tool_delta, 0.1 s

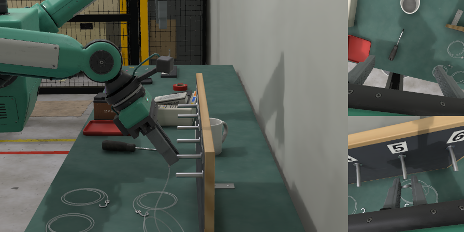R -9 351 979, 56 83 0, -1 1 -100, 19. L -37 187 1599, 0 100 0, 9 0 -100, 110. Camera 576, 0 27 96, 100 1 0

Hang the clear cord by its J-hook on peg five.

R509500510500500500496 L500500500500500500500
